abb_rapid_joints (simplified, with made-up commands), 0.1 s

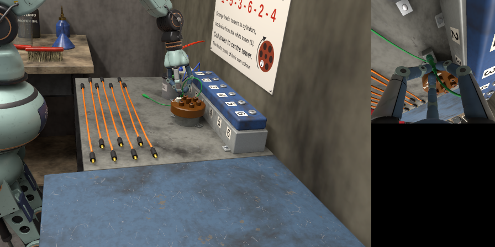R joints -7 41 92 -26 37 80, 587 7 88, 17 -24 -96, 58 -76 29, 14, tips 0 -11 143, 15 6 145, -15 6 145. Torso joints 322. Base. Camera 192 -1217 552, 30 86 -42, 95 -29 8
MoveAbsJ [-6.9,41.3,92.4,-26.2,37.1,80.0], v10, fine, tool0;
g_MoveTo 13.5;
Set_thumb [0.0,-11.2,143.2];
Set_index [15.5,5.9,145.5];
Set_middle [-15.3,6.3,145.2];
Set_torso [322.0];
Set_base [0.0,0.0,0.0];

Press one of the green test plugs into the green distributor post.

MoveAbsJ [-5.5,41.4,90.6,-19.2,38.7,72.8], v300, fine, tool0;
g_MoveTo 17.9;
Set_thumb [0.0,-16.1,145.7];
Set_index [16.3,7.9,146.4];
Set_middle [-15.4,7.4,145.6];
Set_base [-0.1,0.0,0.0];
